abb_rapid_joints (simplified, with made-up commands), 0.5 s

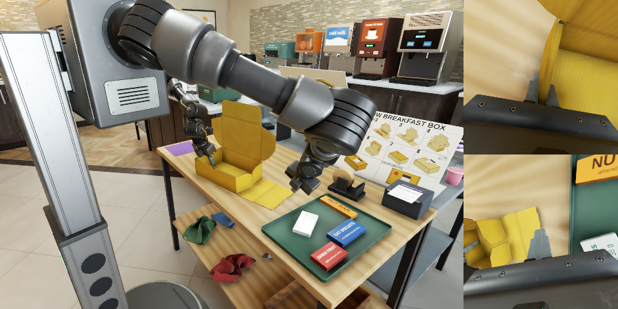R joints 52 55 -89 89 -26 -3 -67, 525 -313 850, 35 46 -82, 5 -88 -47, 0. L joints 67 18 -117 93 -49 -47 -17, 496 145 813, 41 3 -91, 7 -100 0, 9. Torso joints 877. Base. Camera -181 -748 1349, 61 68 -41, 73 -68 -2
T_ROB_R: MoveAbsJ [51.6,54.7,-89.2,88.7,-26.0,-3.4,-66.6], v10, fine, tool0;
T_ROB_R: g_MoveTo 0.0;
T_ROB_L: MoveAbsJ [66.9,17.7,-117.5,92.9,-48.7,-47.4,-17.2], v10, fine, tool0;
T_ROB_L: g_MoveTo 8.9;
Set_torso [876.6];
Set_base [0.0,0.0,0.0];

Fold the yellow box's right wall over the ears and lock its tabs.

T_ROB_R: MoveAbsJ [49.3,52.0,-89.6,83.7,-23.3,-1.7,-69.4], v60, fine, tool0;
T_ROB_L: MoveAbsJ [67.0,20.0,-118.2,94.4,-43.2,-47.0,-20.4], v20, fine, tool0;
T_ROB_L: g_MoveTo 0.0;
